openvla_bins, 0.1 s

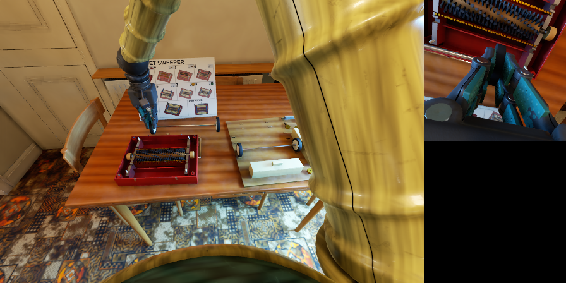R -235 -77 687, -1 71 70, -100 3 -4, 12. Base. Head -8 44. Camera 1372, 0 -71 -70

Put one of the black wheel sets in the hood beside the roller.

110 131 126 128 129 128 0 128 128 128 128 128
